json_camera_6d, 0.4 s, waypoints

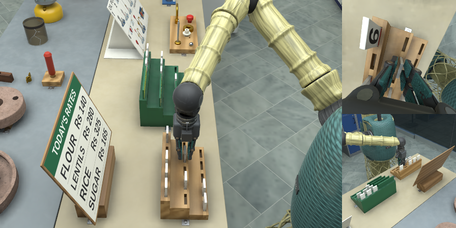R 46 121 1224, -1 73 68, 100 1 0, 18. Camera 1027, 2 -73 -68
{"arm": {"position": [0.046, 0.121, 1.224], "rotation": [0.005, -0.678, 0.735, 1.000, 0.011, 0.003], "gripper": 0.018}}

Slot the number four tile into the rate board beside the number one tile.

{"arm": {"position": [0.046, 0.120, 1.224], "rotation": [0.005, -0.679, 0.735, 1.000, 0.012, 0.004], "gripper": 0.001}}
